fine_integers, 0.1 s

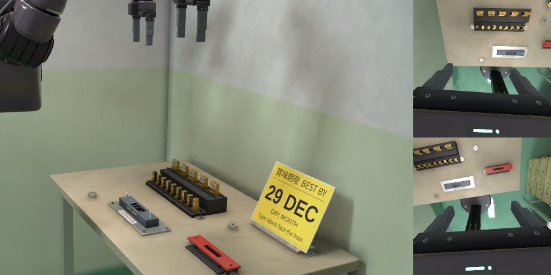R 489 -152 1409, 0 0 -100, 0 -100 0, 110. L 516 273 1359, 0 0 -100, 0 -100 0, 110. Base. Camera -120 -1487 1513, 43 87 -24, 90 -44 5
48915,-15153,140916,31406,-7,-31,11000,51582,27288,135864,31410,0,-24,11000,0,0,0

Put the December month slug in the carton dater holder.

49044,-15087,140907,31400,-5,-52,11000,51707,27346,135818,31401,0,-51,11000,3680,-1427,319
